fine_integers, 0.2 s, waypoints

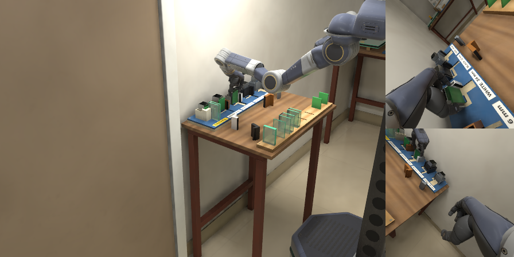R 388 -338 179, -1 1 -100, 97 25 0, 25, tips 15 19 124, 15 75 126, 7 43 74, -10 40 66, -21 39 59. L 634 62 76, 14 1 -99, 1 100 1, 33, tips 14 -14 124, 15 -79 125, 7 -44 63, -10 -43 56, -22 -41 51. Base. Camera -464 1627 880, 59 -66 -46, -76 -65 -3
38816,-33849,17881,-19154,-24800,-14,2487,1487,1901,12431,1463,7462,12550,668,4315,7356,-997,4017,6603,-2124,3867,5933,63428,6236,7635,107,30044,179,3314,1444,-1371,12424,1482,-7928,12522,665,-4442,6342,-995,-4281,5639,-2170,-4149,5131,0,0,0

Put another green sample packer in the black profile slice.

38792,-33853,17888,-19156,-24803,-6,2518,1497,1888,12432,1462,7454,12548,667,4320,7372,-1004,4016,6618,-2089,3872,5935,63452,6238,7678,108,30039,175,3633,1447,-1129,12423,1487,-8262,12520,665,-4242,7142,-995,-4081,6339,-2070,-3949,5731,-6,13,-2
